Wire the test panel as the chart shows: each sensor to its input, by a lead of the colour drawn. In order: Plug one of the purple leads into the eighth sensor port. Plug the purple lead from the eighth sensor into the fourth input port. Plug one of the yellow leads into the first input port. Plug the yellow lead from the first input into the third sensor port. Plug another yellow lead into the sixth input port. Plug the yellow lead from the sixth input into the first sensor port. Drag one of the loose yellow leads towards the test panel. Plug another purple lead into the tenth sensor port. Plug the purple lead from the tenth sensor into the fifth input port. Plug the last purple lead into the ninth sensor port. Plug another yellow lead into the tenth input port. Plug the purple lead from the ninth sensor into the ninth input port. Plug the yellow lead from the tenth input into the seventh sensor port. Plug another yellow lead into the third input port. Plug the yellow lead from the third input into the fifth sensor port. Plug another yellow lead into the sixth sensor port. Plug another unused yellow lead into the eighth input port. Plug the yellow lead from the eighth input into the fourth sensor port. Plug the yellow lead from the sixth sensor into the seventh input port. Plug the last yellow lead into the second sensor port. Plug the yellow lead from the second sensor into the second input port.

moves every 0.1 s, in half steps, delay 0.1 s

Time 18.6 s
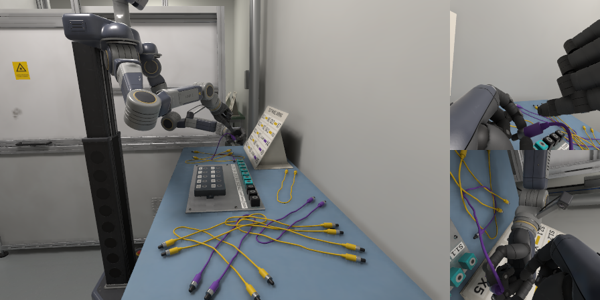C514 R502544526564577509486500599012t515528624i515566626m506544574r490540566l478539560e438512429 L507559524483534408410532528002t517465606i518442607m506455562r490457556l478458551e419546601

hold
hold
hold
hold
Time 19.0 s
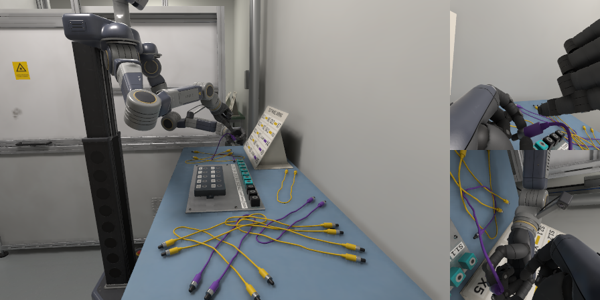C514 R502544526564577509486500599012t515528624i515566626m506544574r490540566l478539560e438512429 L507559524483534408410532528002t517465606i518442607m506455562r490457556l478458551e419546601

hold
hold
hold
hold
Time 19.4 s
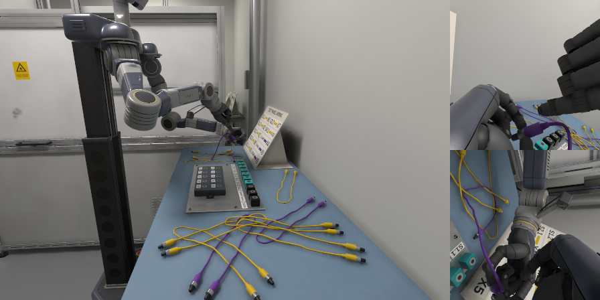C514 R502544526564577509486500599012t515528624i515566626m506544574r490540566l478539560e438512429 L507559524483534408410533528002t517465606i518442607m506455562r490457556l478458551e419546601

hold
hold
hold
hold
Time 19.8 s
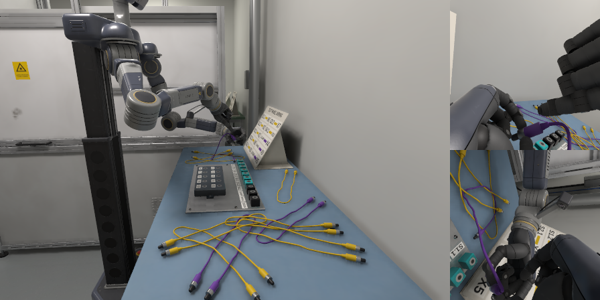C514 R502544526564577509486500599012t515528624i515566626m506544574r490540566l478539560e438512429 L507559524483534408410533528002t517465606i518442607m506455562r490457556l478458551e419546601

hold
hold
hold
hold
